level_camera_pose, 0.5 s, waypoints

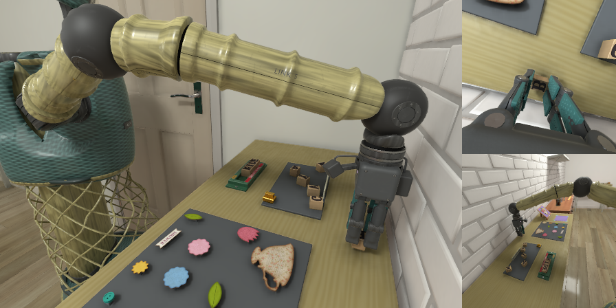R 245 308 367, 0 100 0, 44 0 90, 28. Base. Camera 355, -1 38 93, 100 1 0
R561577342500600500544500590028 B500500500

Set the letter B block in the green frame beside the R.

R552570354500600501567499574000
